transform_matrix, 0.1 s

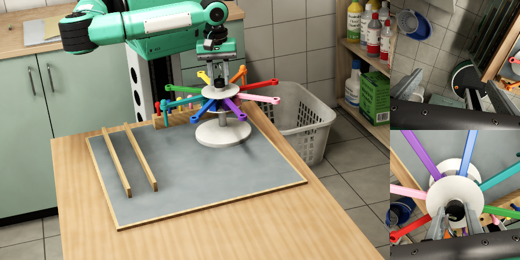R 553 -55 1047, 1 0 -100, -49 -87 0, 31. L 569 348 1238, 0 0 -100, 0 -100 0, 110. Base. Camera 2109 -819 1794, -81 35 -46, 44 89 -9
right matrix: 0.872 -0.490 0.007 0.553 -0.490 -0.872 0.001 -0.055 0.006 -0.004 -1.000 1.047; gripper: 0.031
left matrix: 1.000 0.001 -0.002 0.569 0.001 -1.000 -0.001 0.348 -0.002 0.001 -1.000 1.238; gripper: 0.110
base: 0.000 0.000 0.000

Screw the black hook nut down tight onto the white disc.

right matrix: 0.553 -0.833 0.004 0.552 -0.833 -0.553 0.005 -0.054 -0.002 -0.006 -1.000 1.047; gripper: 0.021
left matrix: 1.000 0.001 -0.001 0.568 0.001 -1.000 0.000 0.349 -0.001 0.000 -1.000 1.238
